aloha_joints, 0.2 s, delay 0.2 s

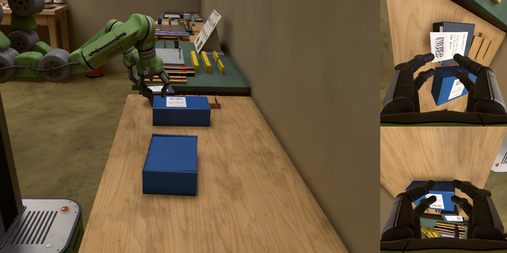R joints -2 15 63 44 139 141 -44, 622 -116 182, 18 23 -96, -98 7 -17, 32, tips 18 -24 147, 18 23 146, -18 24 146, -18 -24 147. L joints -3 -13 55 86 128 127 -33, 558 209 129, 46 9 -88, 87 18 47, 36, tips 19 26 147, 18 -26 147, -18 -26 147, -18 26 146. Torso joints 668. Base. Camera 670 -1324 603, 6 91 -42, 100 -5 4
[-0.047, -0.230, 0.966, 1.509, 2.238, 2.208, -0.583, 0.29, 0.019, 0.026, 0.147, 0.018, -0.026, 0.147, -0.018, -0.026, 0.147, -0.018, 0.026, 0.146, -0.040, 0.265, 1.098, 0.760, 2.420, 2.468, -0.763, 0.25, 0.018, -0.024, 0.147, 0.018, 0.023, 0.146, -0.018, 0.024, 0.146, -0.018, -0.024, 0.147, 0.668, 0.000, 0.000, 0.000]

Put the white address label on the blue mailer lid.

[-0.050, -0.229, 0.966, 1.507, 2.235, 2.208, -0.582, 0.29, 0.019, 0.027, 0.147, 0.018, -0.026, 0.146, -0.018, -0.026, 0.146, -0.018, 0.026, 0.146, -0.038, 0.267, 1.096, 0.760, 2.423, 2.467, -0.763, 0.25, 0.018, -0.024, 0.147, 0.018, 0.024, 0.147, -0.018, 0.024, 0.146, -0.018, -0.024, 0.147, 0.668, -0.004, 0.014, 0.004]
